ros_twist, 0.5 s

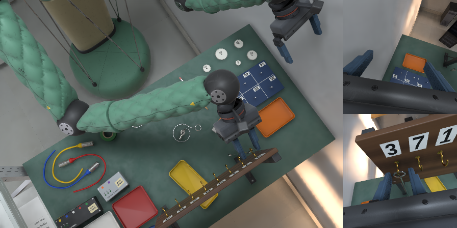R 915 63 331, 82 -8 -57, -10 -100 0, 36. L 782 388 333, 74 15 -66, 11 -99 -11, 110. Camera 818 -138 1142, -14 12 -98, 62 78 1

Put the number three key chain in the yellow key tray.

right_twist: {linear: {x: 0.001, y: 0.002, z: -0.001}, angular: {x: 0.00, y: 0.00, z: 0.00}}
right_gripper: {position: 0.019}
left_twist: {linear: {x: 0.000, y: 0.000, z: 0.000}, angular: {x: 0.00, y: 0.00, z: 0.00}}
left_gripper: {position: 0.110}
